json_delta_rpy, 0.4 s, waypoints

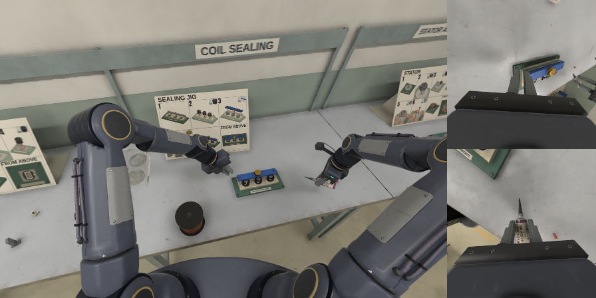R 462 -391 76, 6 14 -99, 81 -58 -4, 26. L 513 -24 64, 8 -56 -82, 11 -81 57, 9. Base. Head 0 49. Camera 52 -1 741, 66 0 -75, 0 -100 0

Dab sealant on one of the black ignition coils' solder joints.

{"right": {"position": {"x": -1.1, "y": 21.8, "z": 17.2}, "rotation": {"roll": -21.5, "pitch": 15.1, "yaw": -5.0}, "grip": 0.23}, "left": {"position": {"x": 0.0, "y": 0.0, "z": 0.1}}, "head": {"pan": -0.2, "tilt": 0.0}}
